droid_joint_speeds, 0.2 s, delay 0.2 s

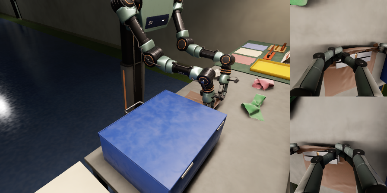R joints 27 -10 61 8 -78 93, 598 -85 874, 17 29 -94, 2 -96 -29, 0, tips 0 -3 146, 12 0 146, -12 5 147. L joints 26 -10 63 8 -79 93, 592 83 875, 16 -30 -94, -3 -95 30, 0, tips 0 5 146, 12 1 146, -12 -5 148. Torso joints 848. Base. Camera 832 -922 1458, -56 64 -54, 75 66 0

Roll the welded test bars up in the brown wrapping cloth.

[-0.29, 0.05, 0.36, 0.23, 0.08, -0.10, 1.00, 0.000, 0.000, 0.000, 0.000, 0.000, 0.000, 0.000, 0.000, 0.000, -0.29, 0.05, 0.35, 0.20, 0.10, -0.06, 1.00, 0.000, 0.000, 0.000, 0.000, 0.000, 0.000, 0.000, 0.000, 0.000, 0.000, 0.000, 0.000, 0.00]
